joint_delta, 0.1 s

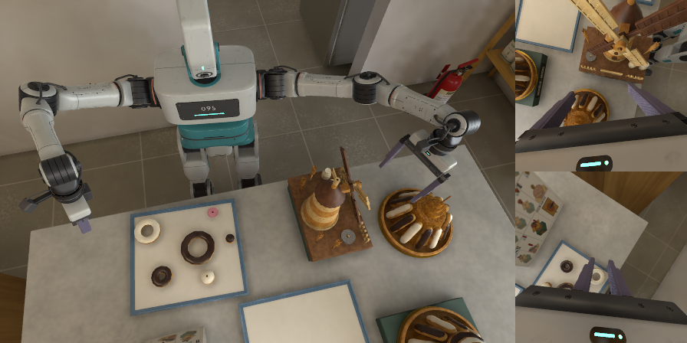R joints 141 43 -122 80 -72 101 87, 504 -364 314, 13 -22 -97, -87 -50 0, 32. L joints 130 61 -109 39 -74 114 -81, 453 572 300, 13 -26 -96, -89 -45 0, 128. Torso joints 372. Base. Camera 833 80 1204, -45 6 -89, 10 99 2

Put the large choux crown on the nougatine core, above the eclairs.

R500500500501500499501500 L582513492522554494667500 B500500500
